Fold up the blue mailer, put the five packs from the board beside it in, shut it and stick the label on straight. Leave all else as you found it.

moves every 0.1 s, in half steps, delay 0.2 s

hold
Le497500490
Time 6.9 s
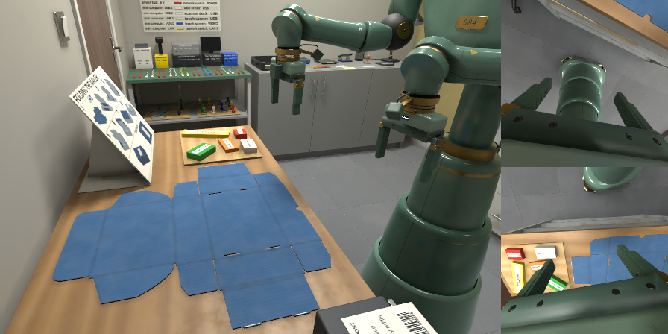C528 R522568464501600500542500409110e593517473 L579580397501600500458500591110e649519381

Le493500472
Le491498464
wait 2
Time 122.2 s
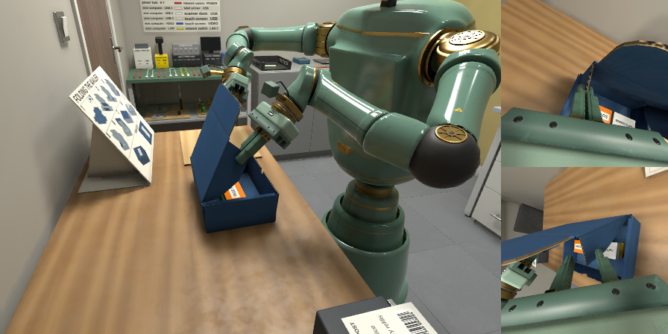C528 R480573442489561422450565558038e492532557 L490575394428563470454490588002e569552350

R513516507462480500505e540598524 L515522503497500518500
R518520509462478510500e551616515 L517526505496502521500
R520526509461478519497 L518530506497502525500
R519530510468484524500 L518532503495504525500
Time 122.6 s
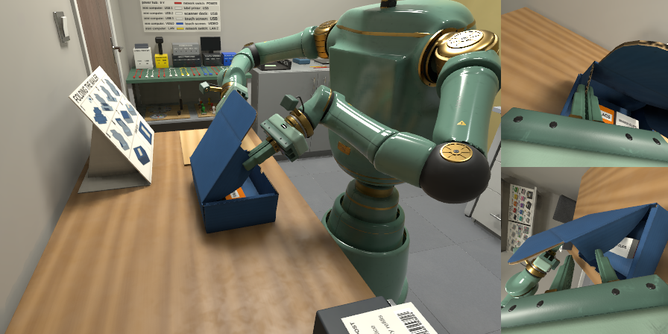C528 R484575444504534406445579526043e499548565 L493579395419549467456487589002e574558350

R519532508475490526500 L517534502490506526500
R517532505483494527500 L514534501489506524500
R514530504491496523500 L513530500489506522500
R505514522499498496500 L508520501492504512500
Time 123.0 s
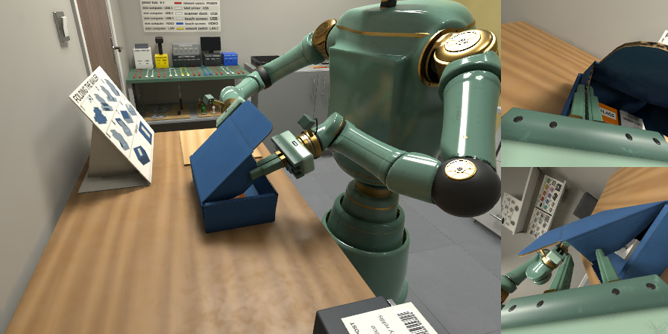C528 R487582447512514402431572502041e511568566 L497585395410529467461484591002e580564350

R497498544504498461500
R498482548508498434500
R503474539510498420500 L502504499
R509464524510498414500
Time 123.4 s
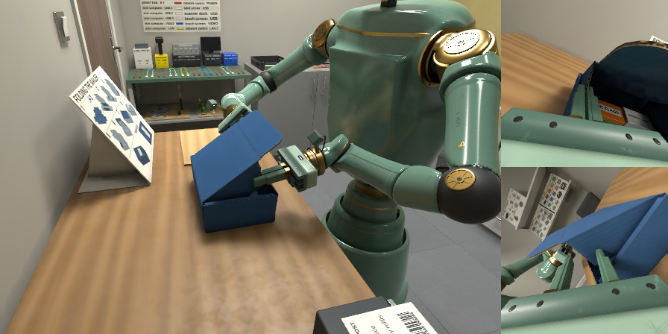C528 R488585452513511402433574500040e515570569 L498589396407517467465486593002e583567351

R513458513512498413500
R515454506513498415500
R517454505513498415500
R517456499510498414500
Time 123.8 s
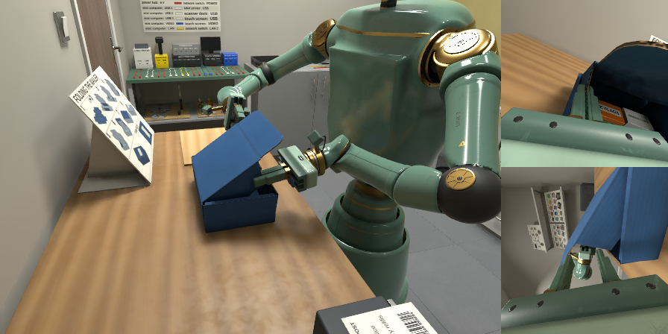C528 R490578457520508402488599506040e513563573 L498589396407516468465486593002e583567351

R518458490511498416500
R523470458507500442500
R526482427504500473500
R521492434
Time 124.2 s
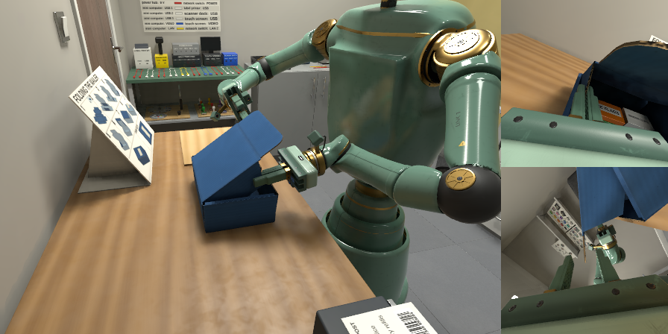C528 R493569457525502403548587514040e511558575 L498589396407516468465486593002e583567351

R511498463500500500460
R504500489
hold
hold
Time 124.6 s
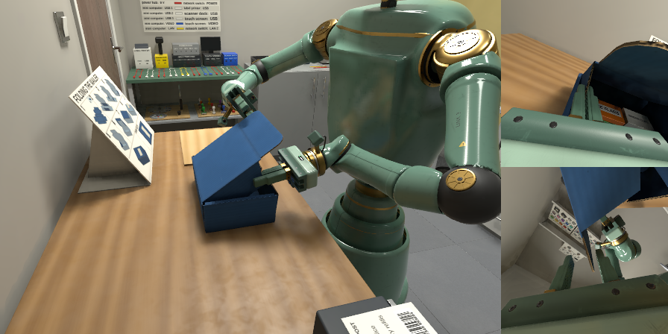C528 R497567445525500403558580515026e506561567 L498589396407516468465486593002e583567351

hold
hold
L500500500500500500500
hold
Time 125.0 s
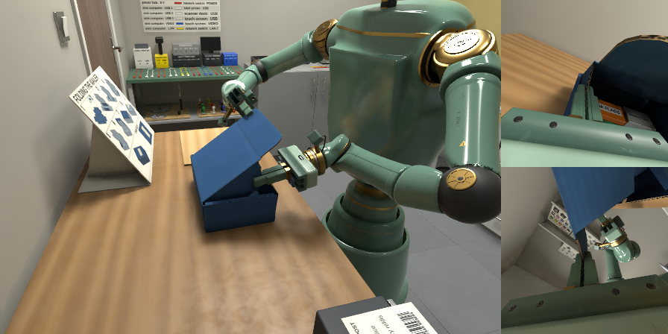C528 R497567445525501403558580516002e506560567 L498589396407517468465486593002e583566351

hold
hold
L500498500500500500500
hold
hold
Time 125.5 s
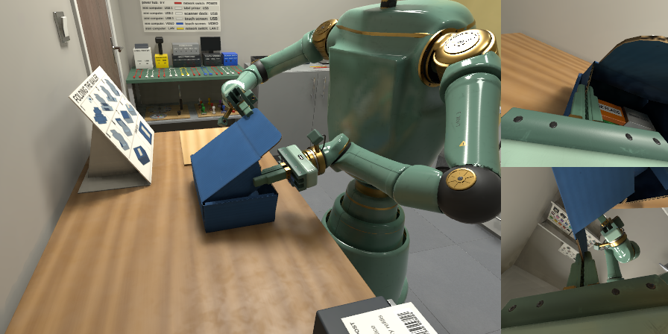C528 R497567445525501403558580516002e506560567 L498588396407517467465486593002e583566351

hold
L500500500500500500500
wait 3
L500500500500500500514
hold
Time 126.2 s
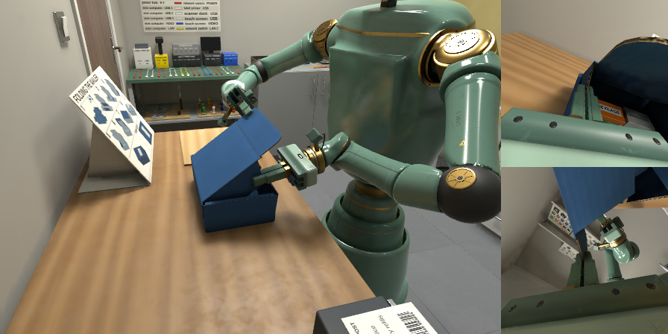C528 R497567445525501403558580516002e506560567 L498588396407518467465487593002e583566351

hold
hold
L503498500
L525496508501502502500
L558494517
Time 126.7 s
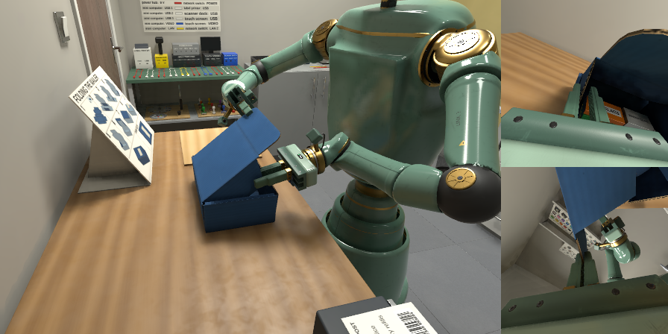C528 R497566445525500403558580515002e506561567 L498588396407518467465487593016e583566351

L565490485e549488478
L547486431e568442450
L505488398494512489500e571394435
L465490397483530473500
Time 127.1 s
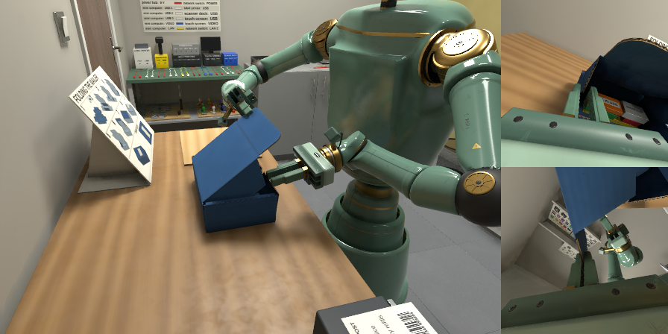C528 R497567445525500403558580515002e506561567 L508587394407518469466486593016e589566349

L454470424476542461500
L466440461475548456500
L476422489475550456540
L477424503476548458540
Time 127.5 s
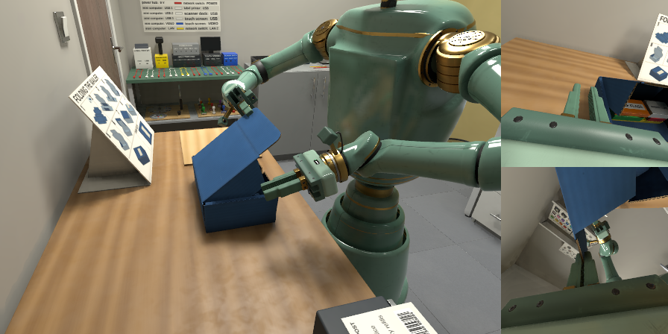C528 R497567445525500403558580515002e506561567 L502582376407535486486503599016e602543337

L476434512477546459540e476418499
L472444526476548458540e444410507
Re500502500 L469452541473550455540e416404520
R500500500 L472464561471554452540
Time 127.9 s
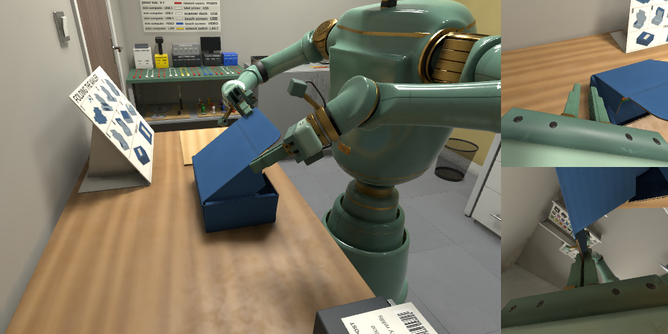C528 R497567445525500403558580515002e506561567 L497567376421560507523519595016e604525335

L483478578470558447540
R500500500498500504500 L492488589469560446500
R500502500497500513500 L496494591469560446500
R501504502493500523500 L498496592469560446500
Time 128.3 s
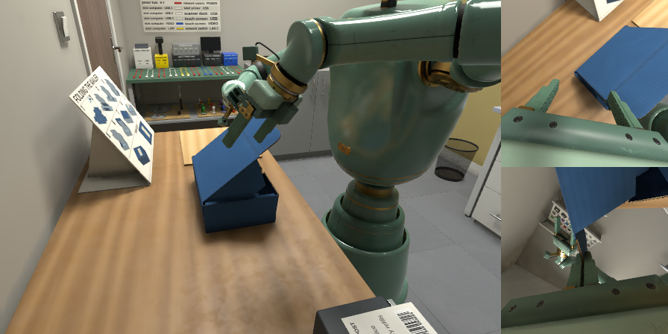C528 R497567445525500403558580515002e506561567 L492561390453586517565521573088e583506342

R504508502491500533500 L496496593469558446500
R507512502489500540500 L496498596473548455500
R507516502487500547500 L496502606484530471500
R507518502486500553500 L497518608493514488500
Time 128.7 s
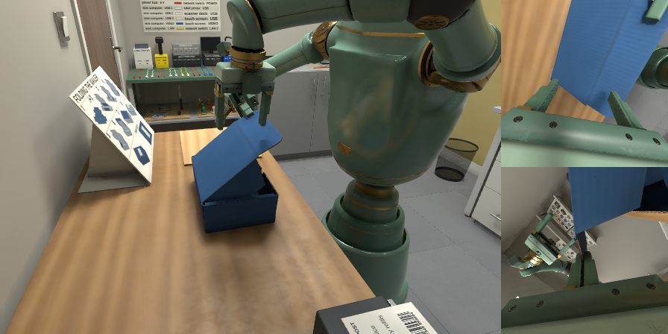C528 R498568445525500403542590511002e507563566 L491560410495600507594502535088e557496363

R506518501486500555500 L497546601497506497500e453516572
R503518500485500558500 L498564577e464526550
R499520498484500562500 L500568538e476530522
R497522497482500566500 L502558509501498502500
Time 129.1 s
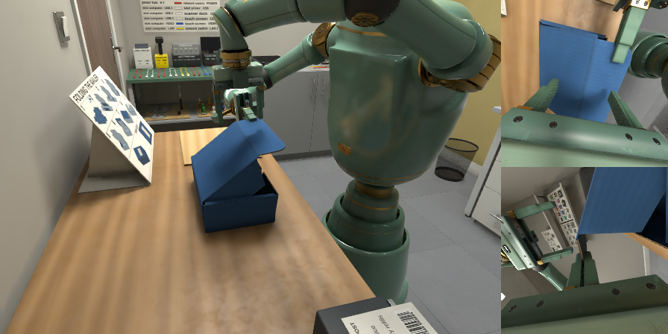C528 R499572445525500403506600502002e510567566 L490566431506600501597494524088e542497383

R495524497482502569500 L503548497
R492524496481502572500 L502536499
R486520496479500576500 L502526499
R482520494481500578500 L502516499
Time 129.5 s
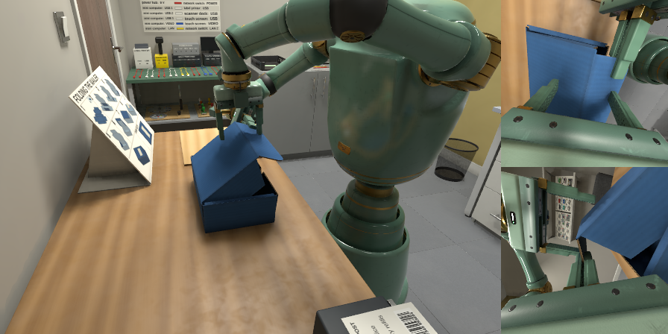C528 R498577445525500403459591490002e514573564 L490577434505600501597494525088e539503386

R479518494481502578500
R482512494484502562500
R490504498491502533500
R500494500500502500500
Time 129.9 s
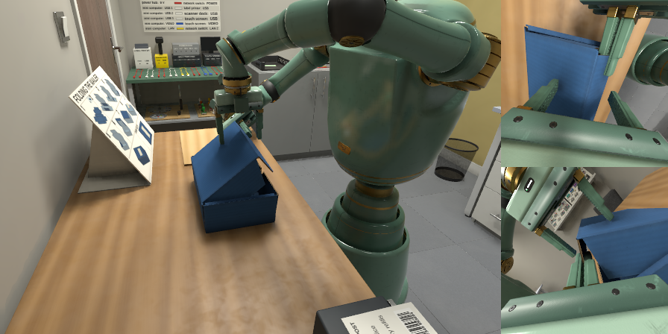C528 R494582444525500403419555479003e516579560 L490580434504600501597496525088e538505385

R510488502509502470500
R517482505514502450500
R517482505514500447500
R513486503510500458519
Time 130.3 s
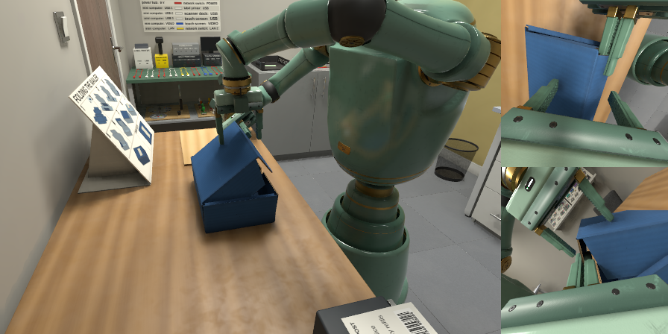C528 R494581444525500403424562481003e517579560 L490580434504600501597496525088e538505385

R507492502505500481500
R501496502502500496500
hold
hold
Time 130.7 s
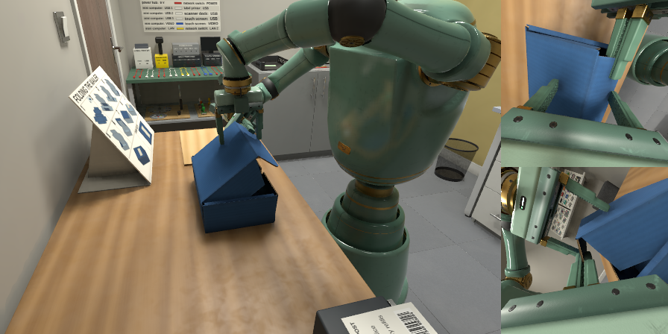C528 R497579445524500403442580485002e516576562 L490580434504600501597496525088e538505385

hold
hold
hold
hold
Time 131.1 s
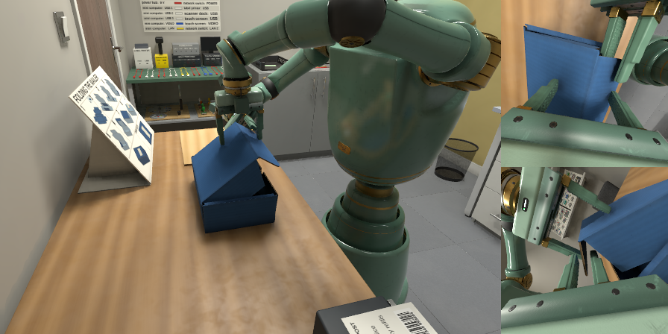C528 R496579445524500403442580485022e516576562 L490580434504600501597495525089e538505385

hold
hold
hold
R502500499
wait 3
R490500539
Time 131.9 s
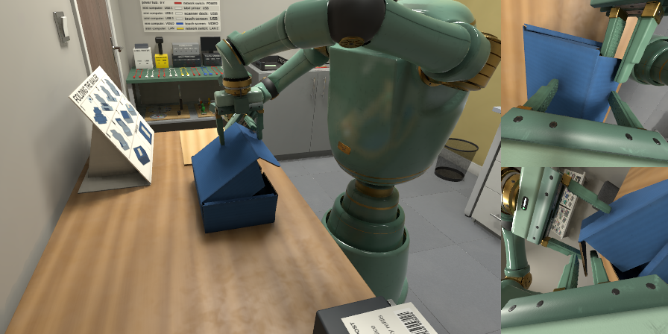C528 R497579445525500403441580485022e516576562 L490580434505600502597495525089e538505385

R477502576503498503500
R458510588512494524500
R443520575521488545478
R425526551525484557500
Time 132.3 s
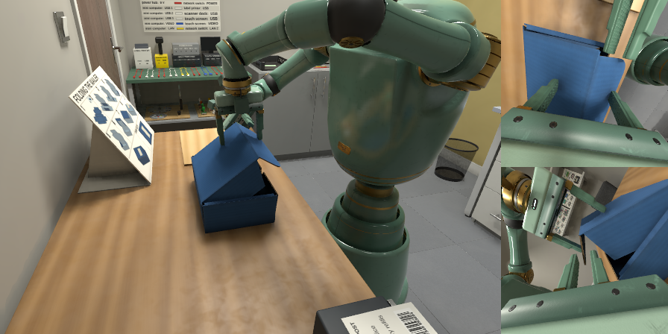C528 R494579453525501403441579486022e518574568 L490580434505600502597495525089e538505385

R412526525528484560500
R403520499528486560500
R402518481530486558500
R403518476531486560500
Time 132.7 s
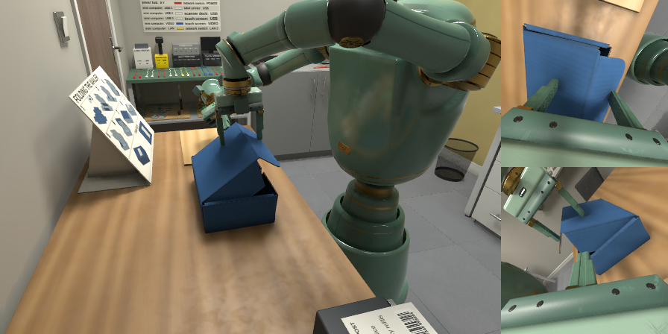C528 R477585464528531409414550490000e510564569 L490580434505600502597495525089e538505385

R403516476531486560500
R403516473528488560500
R408520466527488555500
R432530442517492537500
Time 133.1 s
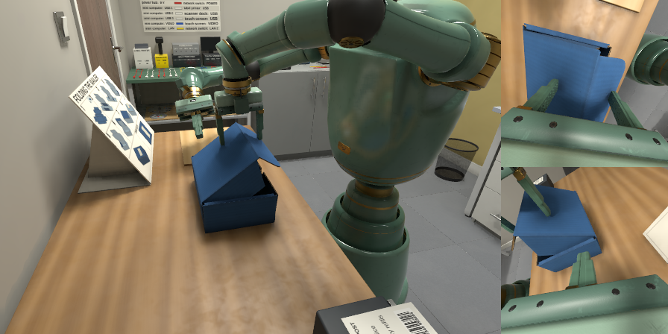C528 R459588460520556420402518488000e498556556 L490580434505600502597495525089e538505385

R464538418508498516500
R496542403
R518540405501502504500 L499502498498500501494
R537526444 L496506498496500511500
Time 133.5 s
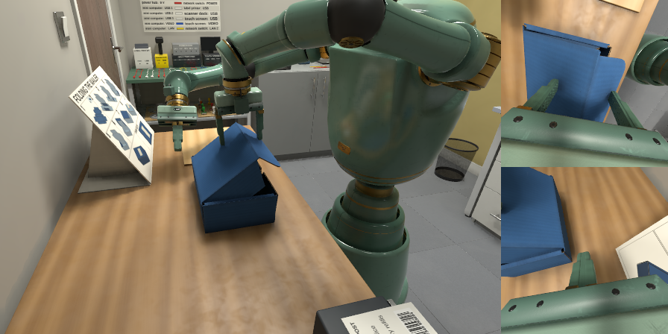C528 R445596446509570429402494482000e491553538 L490580434505600502597495525089e538505385

R545512486 L496510498493500523485
R540502508 L493512498492500532500
R529498507 L492512499491500536486
R517500502 L489514496491500536500
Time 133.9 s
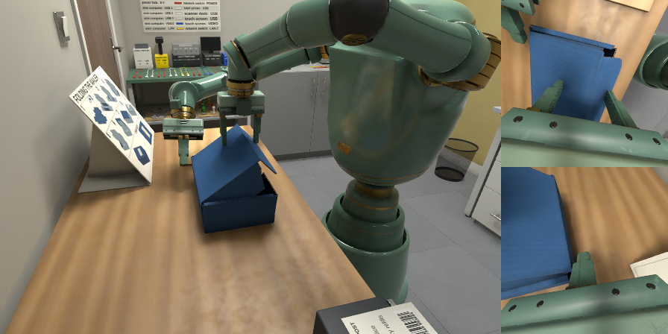C528 R452600437507571429402492482000e492557532 L489582434494600498597506525073e539504385

L489512496492500532490
L492514496493500526500e502486509
L496514498495500522497
L500518500497500515500
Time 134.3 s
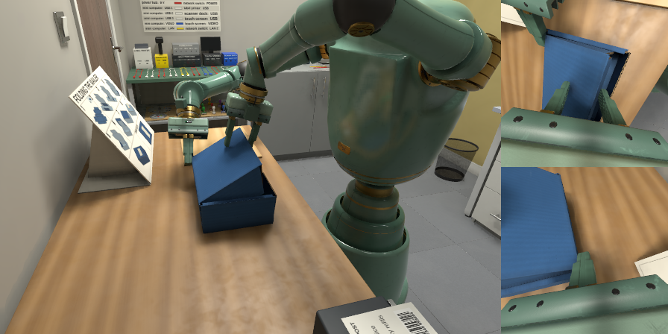C528 R454600438506571429402491483000e492557535 L488584433471595492592530524051e540500383

L504520502498500507504
L510522502500500497500
L513520503504500489506
R506500498500500497500 L513518503504500486500
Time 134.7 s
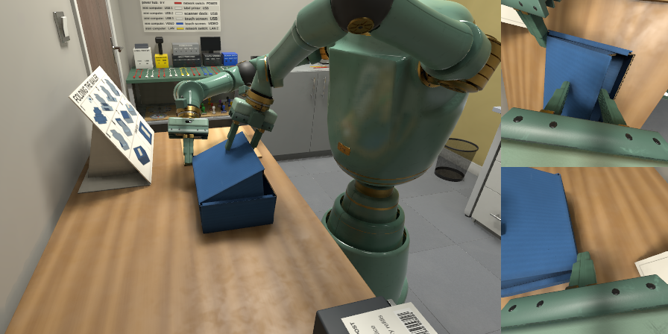C528 R454600437506571429402491483000e492557535 L488588434463593491590538523055e540500385

L511518501503500485500
L510516502503500485500
L508514501505498483503
L508514501507498471500
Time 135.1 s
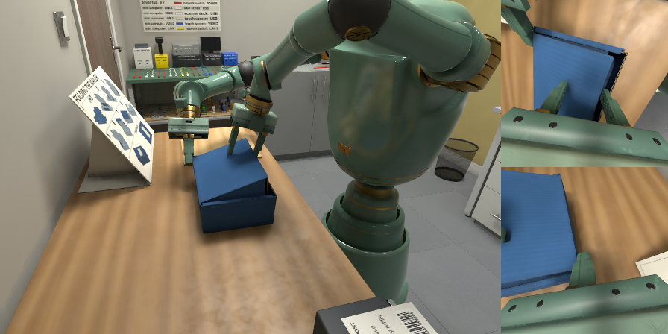C528 R454600437507571429402492483000e492557535 L491591434472596493593529523059e539502385

L508514501512498457500
R502502499 L507514502513500453500
L505514503512500457500
L504512502508500468500
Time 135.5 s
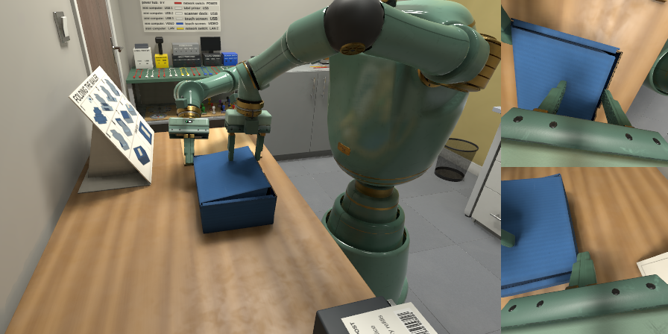C528 R455600437507571430402492483000e492557535 L492594434494600499597506525062e538508384

L503508503505500478500
L501506502504500489500
hold
hold
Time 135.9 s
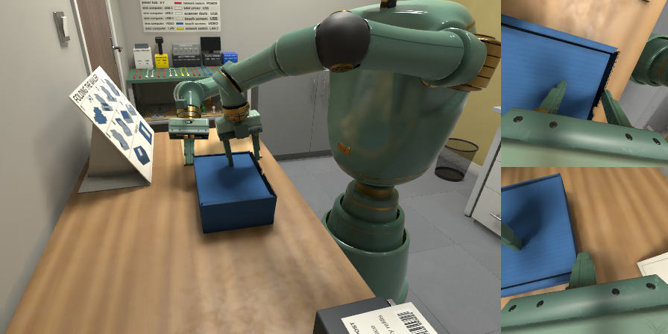C528 R455600437507571429402493483000e492558535 L492595434515599503596485525062e535515387

R496460498500498500500 L501458492500500497500
R496420498500496497500 L498416478500500500500
R513404494 L493418447497500515500e534436457
R541420490502496496500 L489454414492500532500
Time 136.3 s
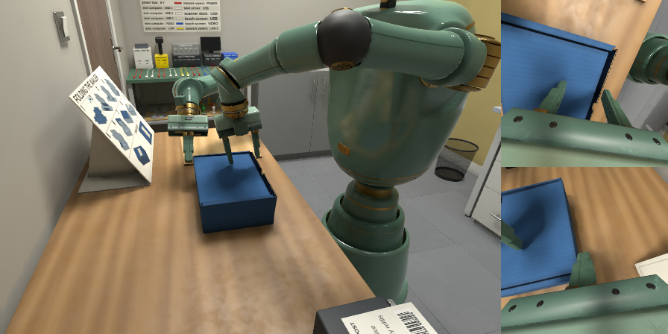C528 R454595437508570429402493482000e492556535 L492590433515599504596485525062e535514387

R567448484 L485478396488500543500
R586474482502496496500 L483488393487500547500
R594486483 L484490395488500549500
R597490483499496496500 L484488395486500550473
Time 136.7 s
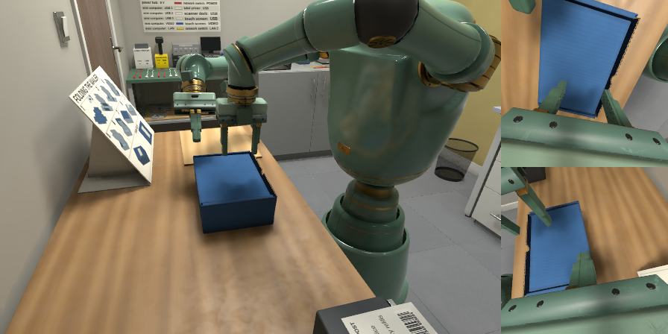C528 R464581434511571430402495480000e490549537 L489581415491600498596510525062e545503374

R599492479499496496500 L485490393486500550500
R596498479502496496500 L488490394486500550500
R585520475502496496500 L495492393486500550500
R570542472502496496500 L505494395486500550500
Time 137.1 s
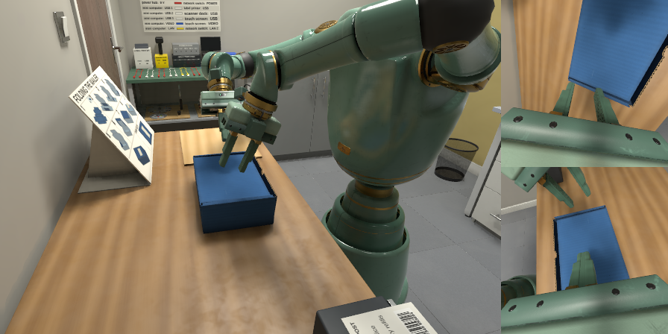C528 R484579430514571431403498478000e490550539 L486579392456589488586545523035e559503357

R542554479500496497500 L515496395488500551500
R516552492 L524498396488500551500
R503552500 L532498397486500550500
R500550503 L540500400486500550500e619568472
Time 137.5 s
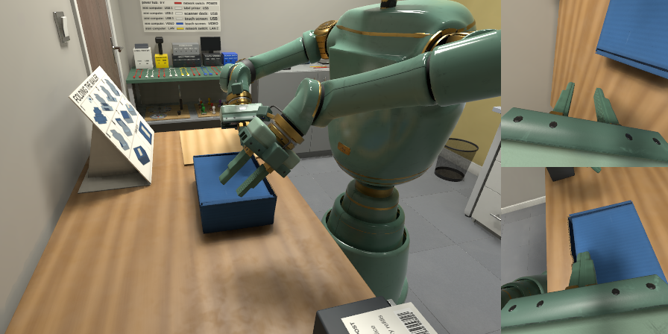C528 R496587425517571432403500475000e491555535 L487578370428567481564575518035e579514342

R498538501 L547500402486498553500e617562485
R500522500 L557502405488498551500e606550497
R500510500 L568504409487500544500
L576506415489500534500
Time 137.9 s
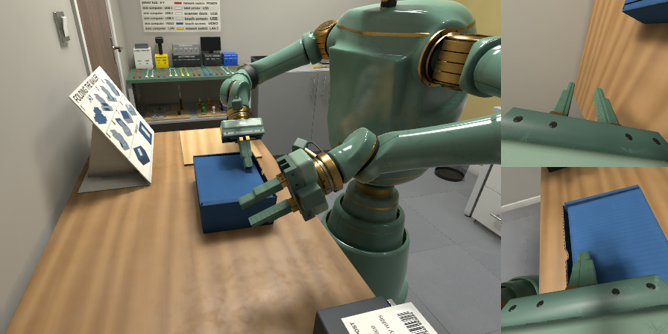C528 R496596425518571431403500475000e494560535 L496578349409534476533594510035e604528335

L586506422494500521500
L594506429
L602506435
L607508441
